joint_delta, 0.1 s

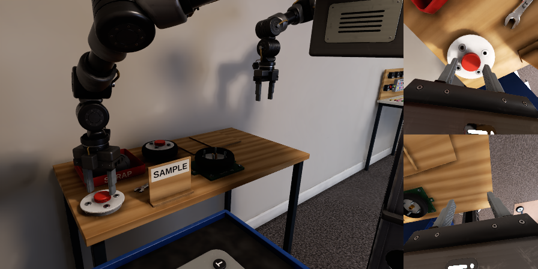R joints 95 44 -116 118 -68 -7 -3, 440 -299 1067, 0 0 -100, -26 -96 0, 70. L joints 71 38 -112 55 -53 5 50, 557 443 895, 0 0 -100, -89 -46 0, 55. Torso joints 946. Base. Camera -46 770 1255, 59 -75 -30, -79 -62 1

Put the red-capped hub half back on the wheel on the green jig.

L482484498466513510490500 B500500500
